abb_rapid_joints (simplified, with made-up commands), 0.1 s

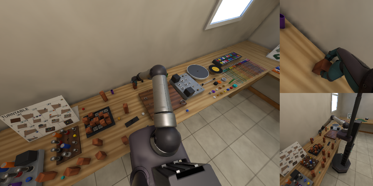R joints 11 78 16 60 22 11 -55, 740 33 80, 0 0 -100, 92 39 0, 35, tips 15 20 124, 24 70 125, 6 70 125, -10 40 61, -21 40 55. Torso joints 849. Base. Camera 15 137 925, 56 -13 -82, -23 -97 0
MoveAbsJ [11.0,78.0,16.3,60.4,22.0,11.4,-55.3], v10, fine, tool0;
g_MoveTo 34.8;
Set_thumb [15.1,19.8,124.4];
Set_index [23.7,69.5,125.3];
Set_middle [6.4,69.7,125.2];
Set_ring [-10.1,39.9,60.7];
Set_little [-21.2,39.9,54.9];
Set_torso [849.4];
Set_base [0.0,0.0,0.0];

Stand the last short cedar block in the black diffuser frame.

MoveAbsJ [11.3,74.2,16.6,63.0,21.7,13.3,-55.9], v200, fine, tool0;
g_MoveTo 19.9;
Set_thumb [16.3,39.0,120.3];
Set_index [22.6,60.0,123.2];
Set_middle [6.1,60.0,122.2];
Set_ring [-10.1,40.4,57.9];
Set_little [-21.0,39.8,53.8];
